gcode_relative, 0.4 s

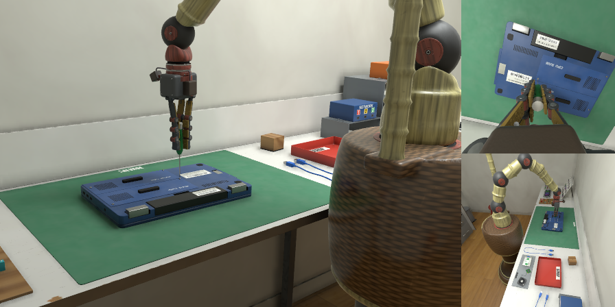R 532 293 135, 0 0 -100, -29 96 0, 13. Base. Camera -498 965 448, 74 -61 -27, -63 -78 2

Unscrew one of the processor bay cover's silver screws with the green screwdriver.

G91 G1 X-0.7 Y0.9 Z1.0 A-0.3 B-0.4 C-48.1 S0.0
